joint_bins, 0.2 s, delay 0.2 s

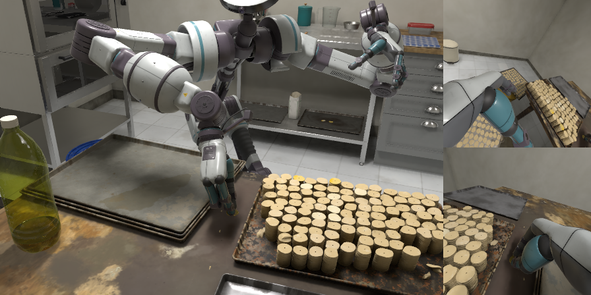R joints -23 122 49 102 62 -54 103, 860 -388 43, 22 25 -94, 75 -66 1, 0, tips 21 46 154, 25 70 156, 9 54 90. L joints 85 56 -15 132 68 -89 107, 661 205 254, 28 -76 -58, -84 -48 23, 119, tips 21 13 152, 30 -130 154, 6 -130 154. Torso joints 292. Camera 1627 -749 633, -82 36 -45, 40 92 0

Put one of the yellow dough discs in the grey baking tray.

132 124 128 133 124 125 130 0 128 129 128 128 127 128 128 128 126 128 128 128 128 128 128 128 255 128 128 128 128 128 128 128 128 128 128
